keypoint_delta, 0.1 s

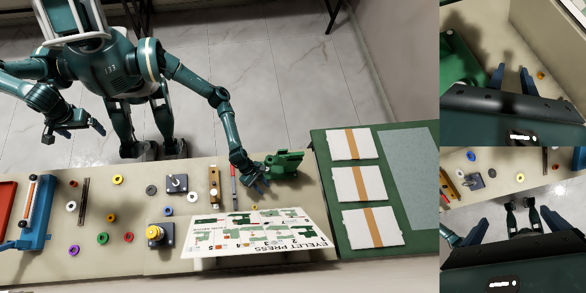R -486 740 374, 0 100 0, -100 0 -6, 110. L 143 1112 272, 54 69 -48, -66 0 -75, 34. Base. Camera 1159, -4 92 39, 100 5 0

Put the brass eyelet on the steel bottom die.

L494500495495500496498500494 B500500500
